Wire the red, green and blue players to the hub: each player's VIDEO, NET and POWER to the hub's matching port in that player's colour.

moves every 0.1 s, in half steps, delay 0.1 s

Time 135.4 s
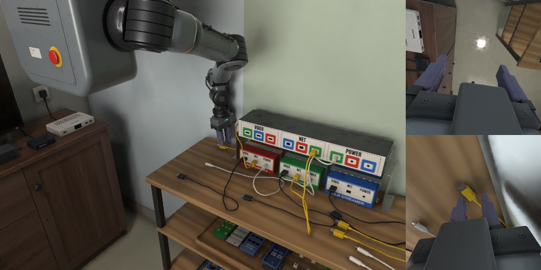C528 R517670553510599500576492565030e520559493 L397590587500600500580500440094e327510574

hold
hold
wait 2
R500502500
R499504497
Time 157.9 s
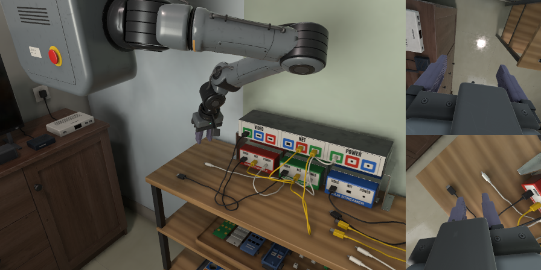C528 R494639502481591537589500545032e555544427 L397590587500600500580500440094e327510574

R459546493500464500500
R458546492500464500500
R459544493500464500500e492522542
R460544491500464500500e491522544
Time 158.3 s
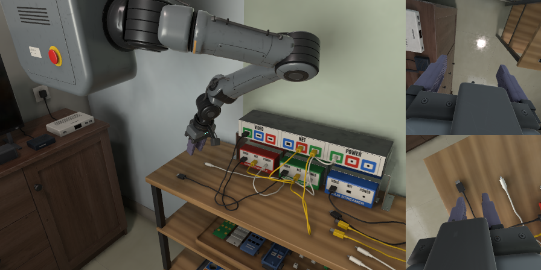C528 R485649500472591530573500568032e553550434 L397590587500600500580500440094e327510574

R462544492500464500500e487526543
R467540491500468500500e487524538
R474530495500476500500e489518530
R484518497500484500500e494510519
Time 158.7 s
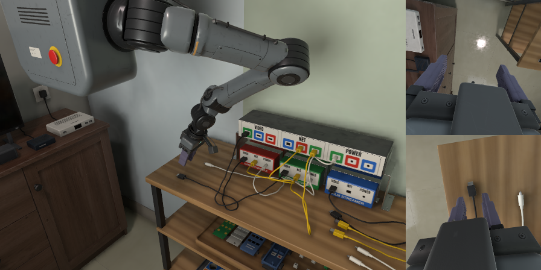C528 R476659498465591521553500585032e551555443 L397590587500600500580500440094e327510574

Re497504507
hold
hold
hold
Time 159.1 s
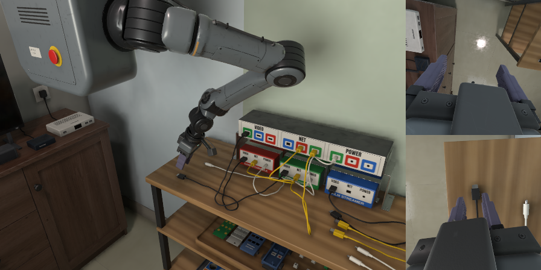C528 R474661498464591519547500588032e550557446 L397590587500600500580500440094e327510574

R497524503500506500500
R492546507501512498500
R490552507501512498500
R495546506500508500500e485528509
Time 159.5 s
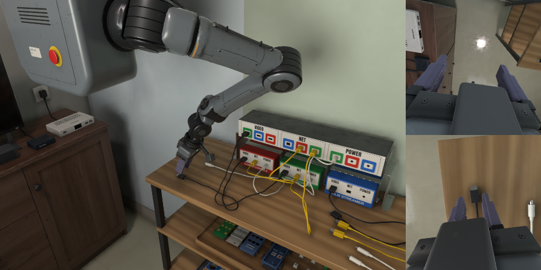C528 R473668499465591521551500586032e548560447 L397590587500600500580500440094e327510574

R501538503500504500500e490518508
R502528501e491514505
R500516500e495508502
Re500502500
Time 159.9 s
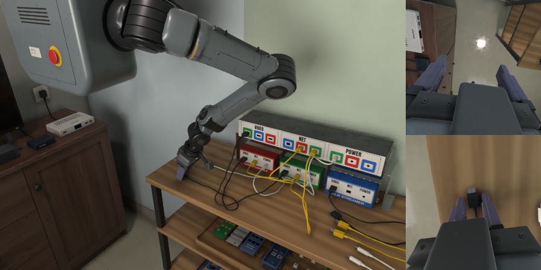C528 R473675500466591522554500584032e545565448 L397590587500600500580500440094e327510574

hold
hold
R500500500500500500468
hold
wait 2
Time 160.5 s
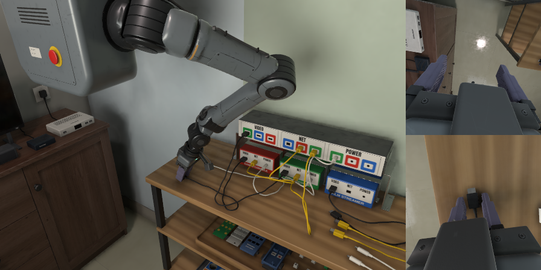C528 R473676500466591522554500584032e545566448 L397590587500600500580500440094e327510574

hold
hold
hold
hold
R500494500
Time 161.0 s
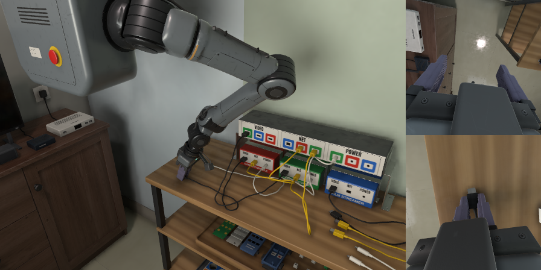C528 R473676500466591522554500584019e545566448 L397590587500600500580500440094e327510574

R500472500
R503446499500502500500
R513426495500510500500
R526420490500520500500e528450458
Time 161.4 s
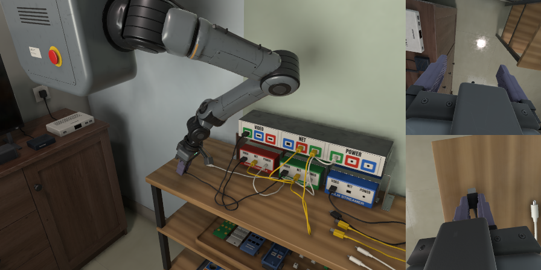C528 R473667499466591523555500583019e547563447 L397590587500600500580500440094e327510574

R537430486500528500500e526452446
R545446483500534500500e521462435
R548454482499538502500e514468430
R548454480500538500500e510466430
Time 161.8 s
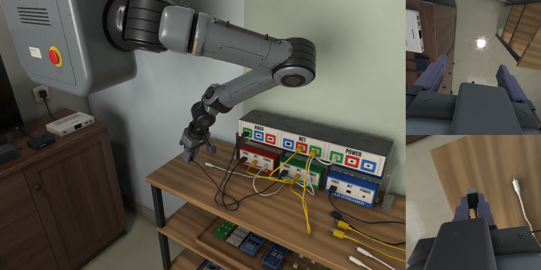C528 R482653496472591530573500569019e553553435 L397590587500600500580500440094e326510574

R549454483500538500500
R549456483500538500500
R550458481500536500500
R549458483500536500500
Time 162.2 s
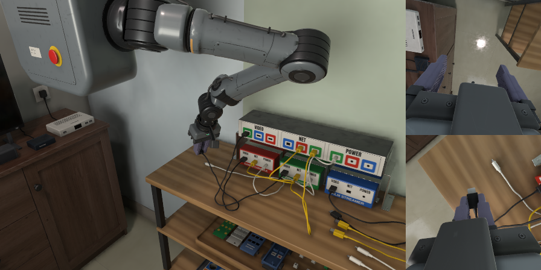C528 R493643492482591536589500545019e554546420 L397590587500600500580500440094e326510574

R553464484500538500500
R556470488500538500500
R559476491500538500500
R560482494500536500500
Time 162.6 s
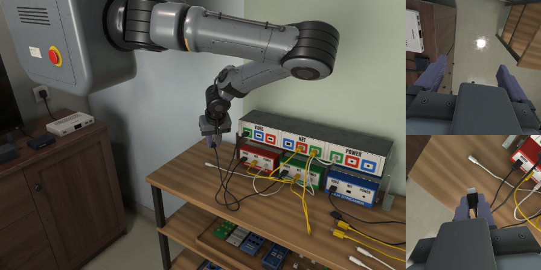C528 R505635489493591540598500518019e552540406 L397590587500600500580500440094e327510574

R563488497500536500500
R565492501500538500500
R567496502498538499500
R569500503498538499500
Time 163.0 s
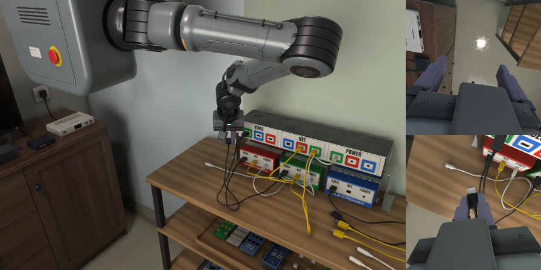C528 R519633488504591541599500489019e550537400 L397590587500600500580500440094e327510574

R569502503500538500500
R569502503500538500500
R567502502500536500500
R567502506501536498500e505496513
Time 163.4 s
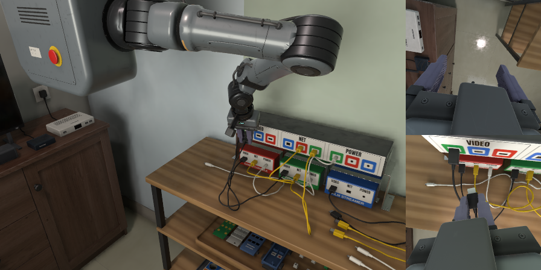C528 R534633489515591538592500462019e550536399 L397590587500600500580500440094e327510574

R567510508499534497500e511496525
R561516515498530499500
R547524521500518500500
R530526522500506500500
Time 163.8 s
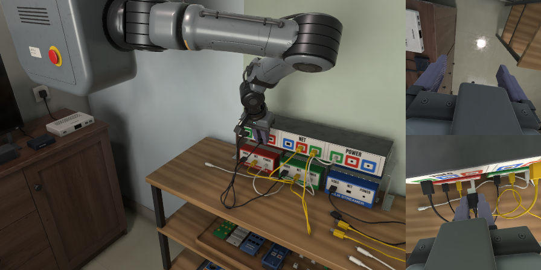C528 R548636492524591533581500441019e552535404 L397590587500600500580500440094e327510574

R512518512500502500500
R502506505
hold
hold
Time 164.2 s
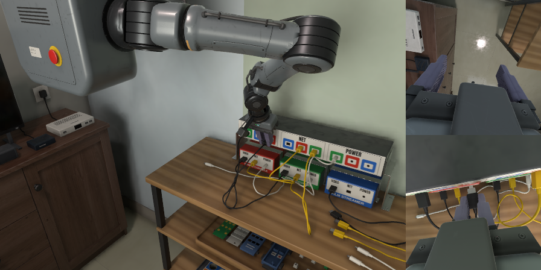C528 R550639494525591532580500439019e553537408 L397590587500600500580500440094e327510574

R504498506
R508498512500498500500
R509498515
R509498513503500499500
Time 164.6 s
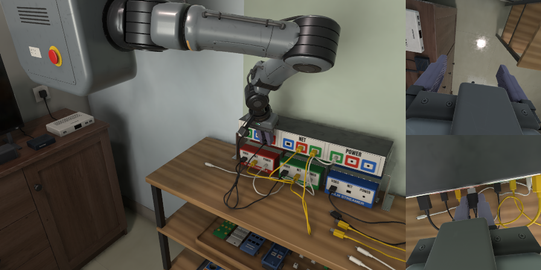C528 R551639496524591533580500440019e553537409 L397590587500600500580500440094e327510574

R511494514503500497500
R512492517503500497500
R517490521506500496500
R519490526
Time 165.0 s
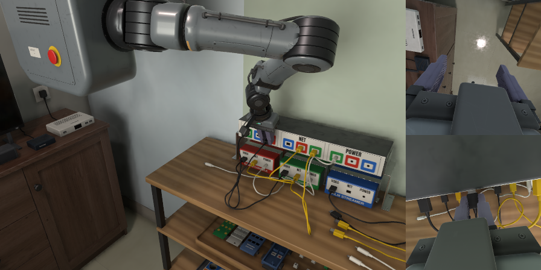C528 R552639496524592532580500440019e554537410 L396590587500600500580500440094e327510574

R523488528507502494500
R525486533510502493500
hold
R520486524
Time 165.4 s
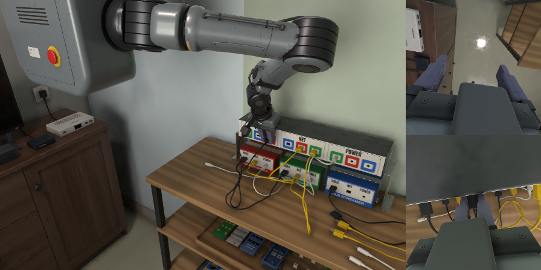C528 R553639498524591533580500440019e554538411 L396591586500600500580500440094e327510574

R514490517506500496500
R508492510503500497500
R503496503501500498500
R499498497500500500500
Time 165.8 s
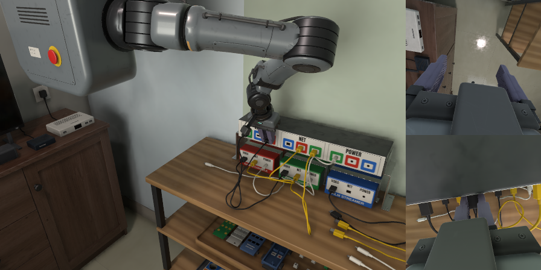C528 R553639498524591533580500440019e554538411 L396590587500600500580500440094e327510574

R497498497
R497500497500500500500
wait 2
R497500497499500502510
hold
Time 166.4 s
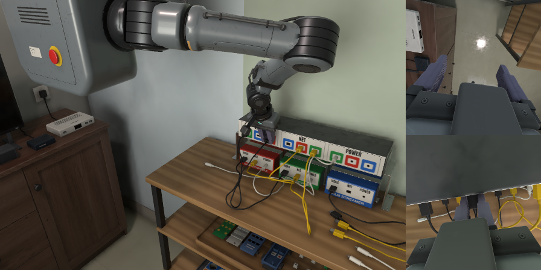C528 R553639498524591533580500440019e554538411 L397590587500600500580500440094e327510574

hold
hold
hold
hold
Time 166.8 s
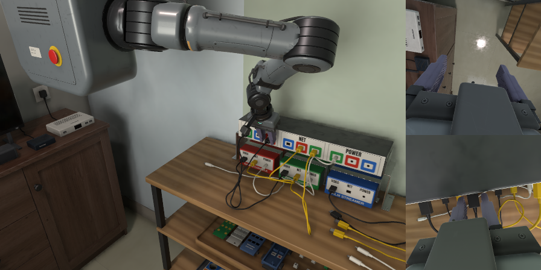C528 R552639497524592532580500440029e554538411 L397590587500600500580500440094e327510574

R496486494
R489464480
R491452456501494498503
R500454432501484498500
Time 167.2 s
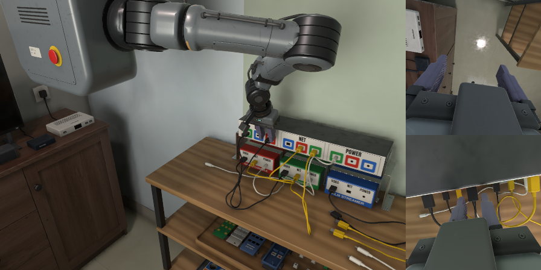C528 R551634494524591533581500441032e553536408 L397590587500600500580500440094e327510574

R514466414500474500500
R529480408500468500500
R542488411500464500500
R554494419500462500500e445484427
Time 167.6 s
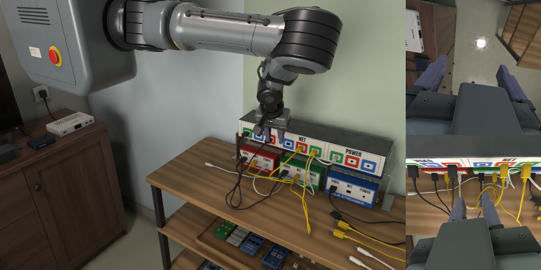C528 R555627475517591537591500458032e543530385 L397590587500600500580500440094e326510574

R565496428500462500500e460494451
R568498436500462500500
R572506438500462500500
R575516442500462500500
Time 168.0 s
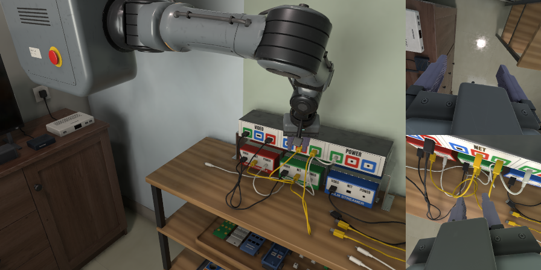C528 R569627460506591541599500486032e535528373 L397590587500600500580500440094e326510574

R571530444500462500500
R569548445500464500500
R562566451500468500500
R554580458498472499500
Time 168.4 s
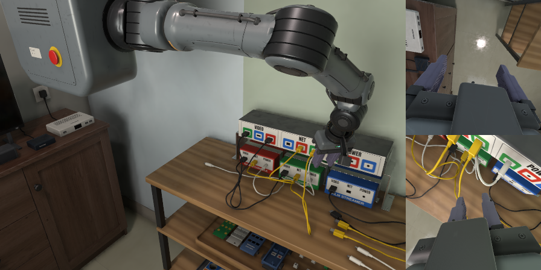C528 R585635448494591541599501514032e539529378 L397590587500600500580500440094e327510574

R547588464499476497500
R542594466501480498500
R535584470500484500500e530542575
R528564477498488499500e520540562
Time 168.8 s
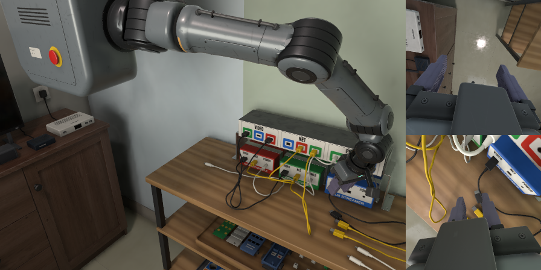C528 R594655440486591539595501531032e547537393 L397590587500600500580500440094e327510574

R521538488499492497500
R506520492
hold
hold
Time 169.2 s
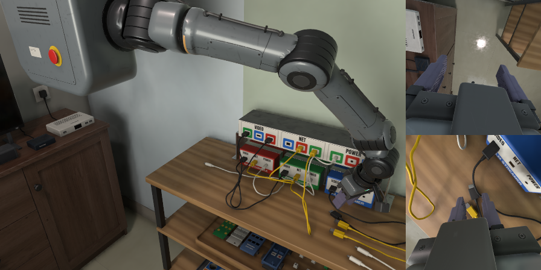C528 R598662437485591538593500536032e550543402 L397590587500600500580500440094e327510574

hold
R488510503500492500494
R475520506500484500500
R472522509498484499500
R476520509498486499500
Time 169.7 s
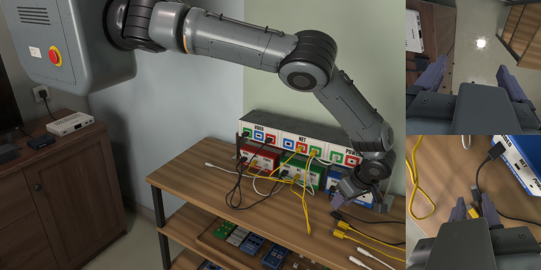C528 R595664438483591537591500541032e550544403 L397590587500600500580500440094e327510574

R487524505
R493528501500496500500
R496528500
R499522502
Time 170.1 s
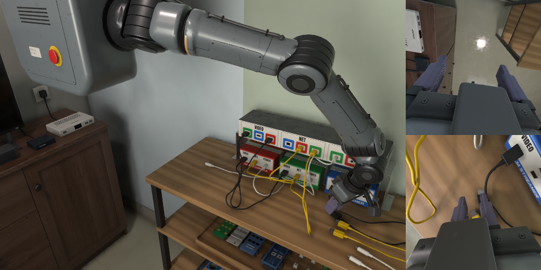C528 R592669439481592535588500548026e550547406 L397590587500600500580500440094e327510574

R507514503
R516504507
R519500511
R518500513
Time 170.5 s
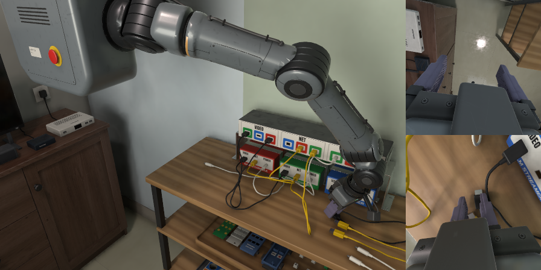C528 R593672440481592535588500548026e550551409 L397590587500600500580500440094e327510574

R513510506
R505518498
R502516490
R505516485
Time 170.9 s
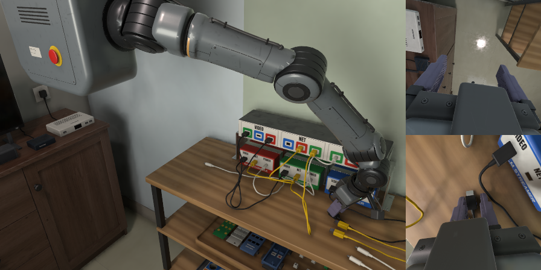C528 R596673442480591536588501548027e550554413 L397590587500600500580500440094e327510574

hold
R504516486
hold
hold
